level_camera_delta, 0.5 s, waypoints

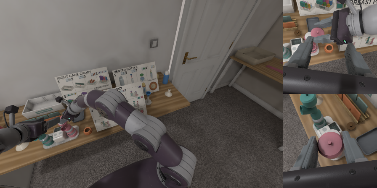R -477 586 373, -77 64 -3, -4 -1 100, 49. L -435 464 279, -2 64 77, 100 0 4, 64. Base. Camera 817, 0 71 70, 100 0 0

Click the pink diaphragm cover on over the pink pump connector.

R470531501500500501490 L500500500500500500500 B500499500
